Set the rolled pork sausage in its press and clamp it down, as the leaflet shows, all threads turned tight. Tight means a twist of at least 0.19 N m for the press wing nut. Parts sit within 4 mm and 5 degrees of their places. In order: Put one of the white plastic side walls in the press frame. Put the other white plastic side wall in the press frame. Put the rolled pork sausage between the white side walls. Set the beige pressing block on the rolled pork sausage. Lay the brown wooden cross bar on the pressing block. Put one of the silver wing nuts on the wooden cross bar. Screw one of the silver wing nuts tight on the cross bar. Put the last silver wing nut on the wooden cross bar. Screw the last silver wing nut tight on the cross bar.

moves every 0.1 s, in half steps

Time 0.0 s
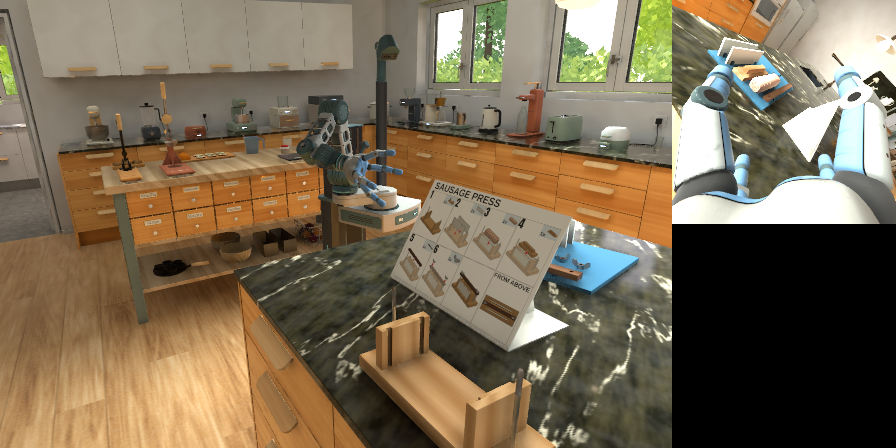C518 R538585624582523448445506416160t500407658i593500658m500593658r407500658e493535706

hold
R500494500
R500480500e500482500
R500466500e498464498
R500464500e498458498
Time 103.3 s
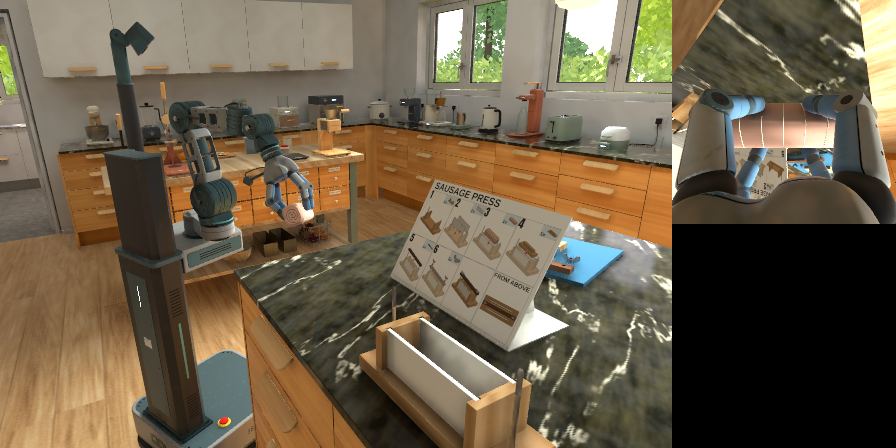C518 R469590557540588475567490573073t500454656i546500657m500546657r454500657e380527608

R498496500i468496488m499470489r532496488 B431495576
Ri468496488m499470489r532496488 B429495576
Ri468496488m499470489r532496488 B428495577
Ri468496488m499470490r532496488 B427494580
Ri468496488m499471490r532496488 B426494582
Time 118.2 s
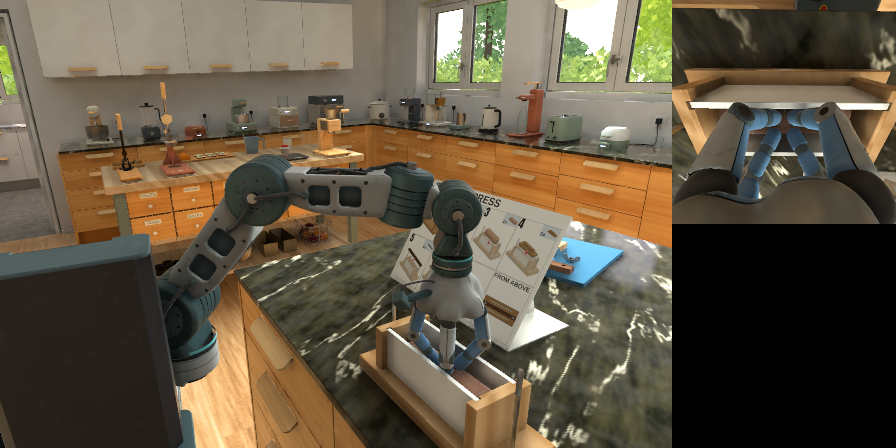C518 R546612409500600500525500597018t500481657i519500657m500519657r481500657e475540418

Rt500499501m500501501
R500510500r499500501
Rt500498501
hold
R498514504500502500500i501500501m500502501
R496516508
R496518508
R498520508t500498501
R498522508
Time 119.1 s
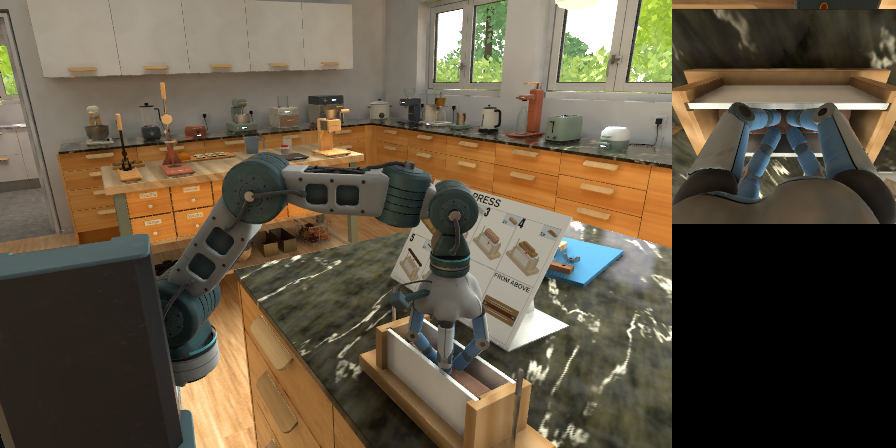C518 R546612409501600500526500596019t500481657i518500657m500519657r480500657e474540418

Ri503500501
R498522506t500497501m500503501
hold
R498524506i504500502
hold
Rm500504502
R498522508i505500503
R496524508t500497502
hold
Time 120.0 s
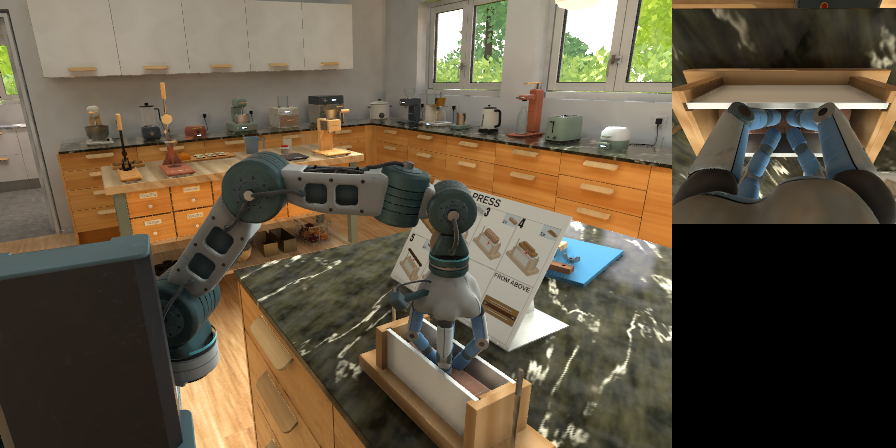C518 R546612410502600500527500596019t500481657i518500657m500519657r480500657e474539418

Ri506500503
Rm500505502
R498524508i507500503
hold
R496522508
Ri508500504m500505503
R496524508
R498524508i509500504
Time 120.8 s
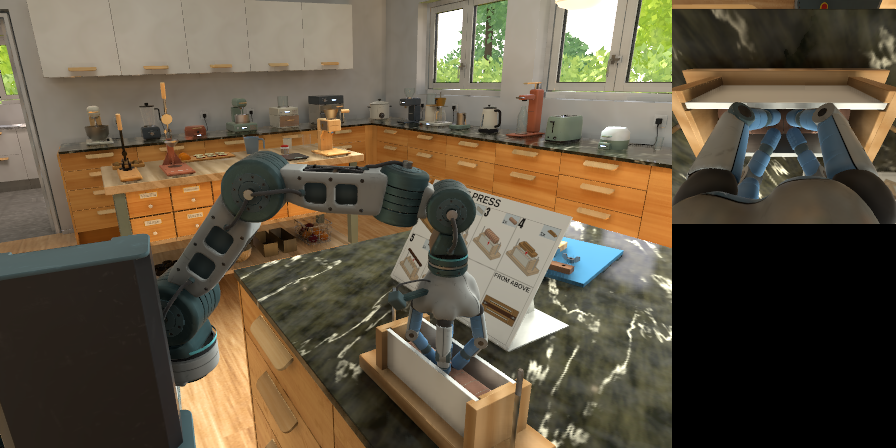C518 R545612410502600499526500596019t500480658i518500657m500519657r480500658e473539419

R498524508m500506502
hold
Ri510500503
R496524508
hold
Ri510500504m500506503
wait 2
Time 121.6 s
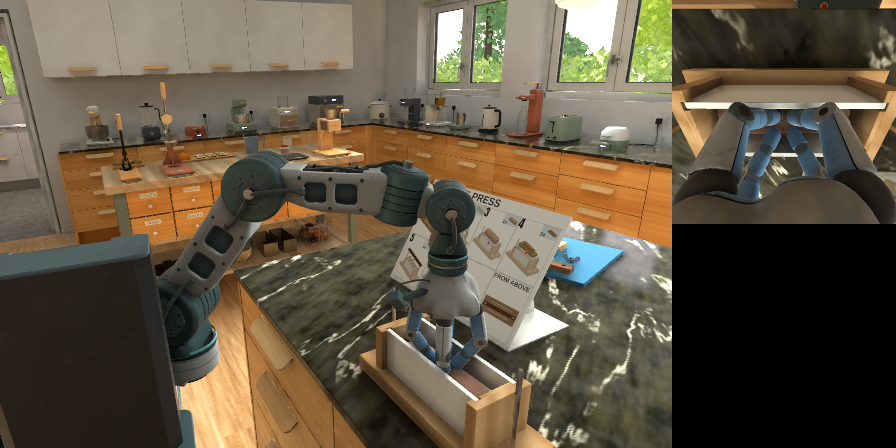C518 R545612410502600499526500596020t500480658i519500657m500519657r480500658e473539419

R500500504500500502500
R500496504502500504500t500491501i516500503m500513502r494500500
R502478504t500480500i529500501m500526501r482500500
R500460502t500483499i530500499m500528499r481500500
R500458502t500490499i526500498m500523498
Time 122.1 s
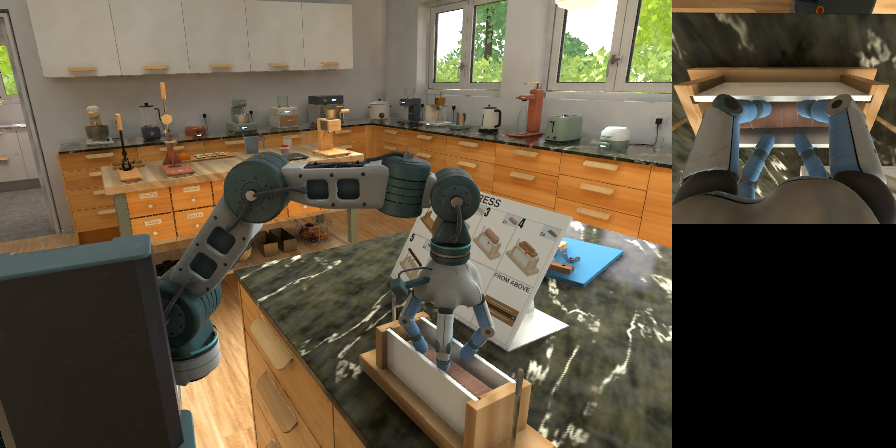C518 R545606411500600500526500596055t500462658i541500658m500537657r465500658e474539419

R500466502i522500498m500521499
R500482500i508500499m500507500
Ri490500500m500494501
Ri485500501m500490501
Ri487500500m500491500
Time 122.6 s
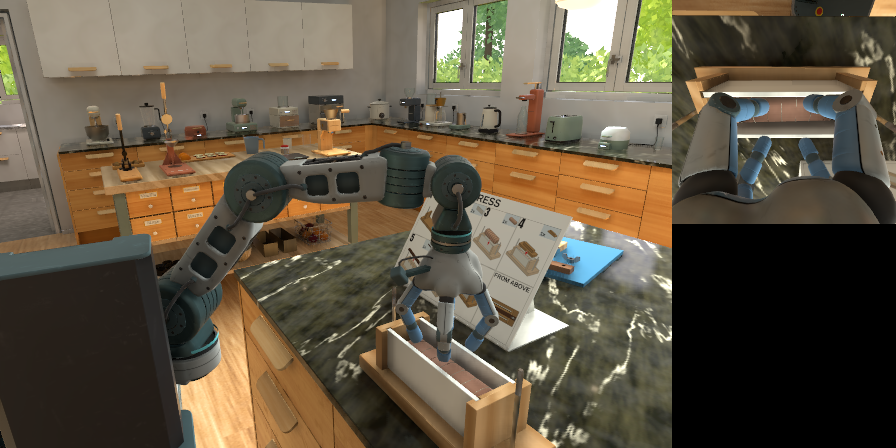C518 R546603411500600500526500596064t500460658i544500658m500543658r460500658e474539419

Ri493500500
R498494500500498500500
R498480502500496498500
R494462510498490494500
R487442519498480490500
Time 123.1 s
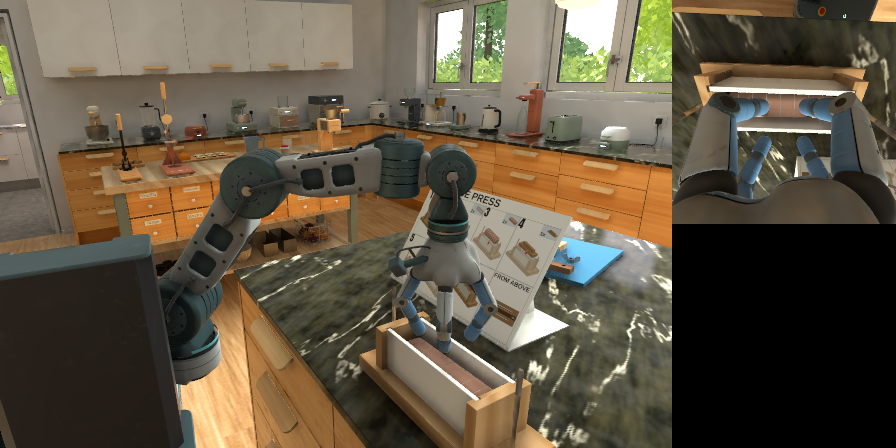C518 R545597412503600500521500598061t500460658i540500657m500540657r460500658e472538420

R478434533499472488500
R472438543497470484500
R466450552497468482500
R461460560497468480500e417466510
R459468560499470480500
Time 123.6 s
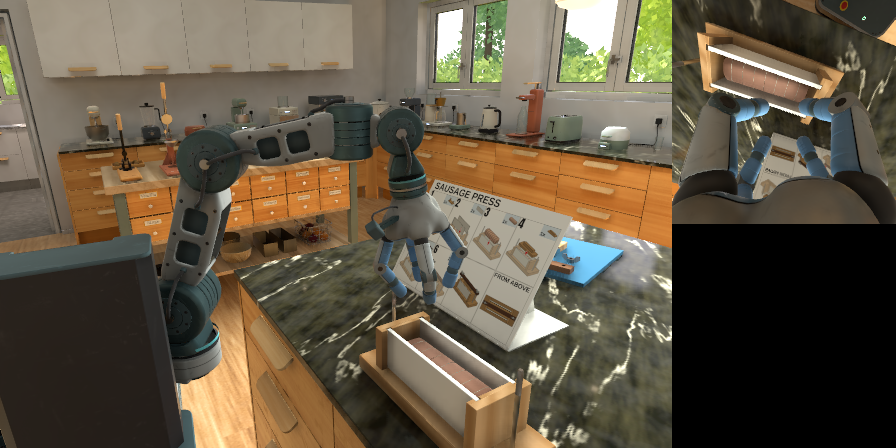C518 R537584425519598500493501600061t500460658i540500657m500540657r460500658e455529424

R457476562499470478500
R457484568499470478500
R455492570499470480500
R455496568499470480500
R455500570499468480500
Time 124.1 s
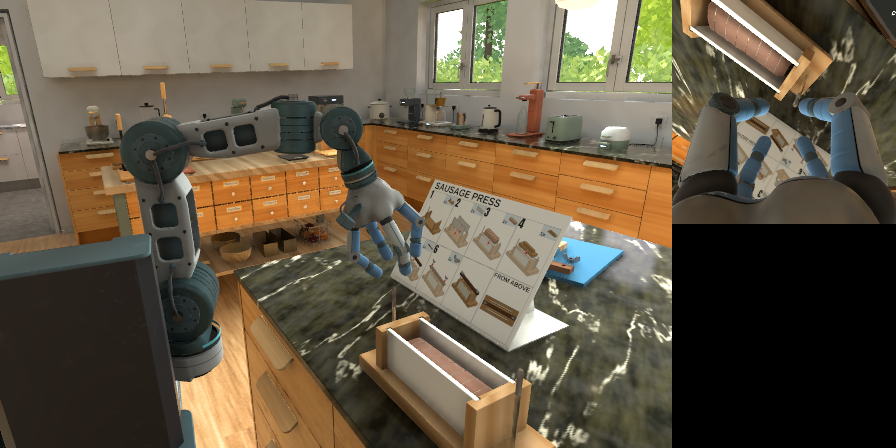C518 R526581443538592506467507594061t500460658i540500657m500540657r460500658e433525426

R453504574501468482500
R451510574501466486500
R450514576498464490500
R450516578496464492500e471508487
R450520582496464496500
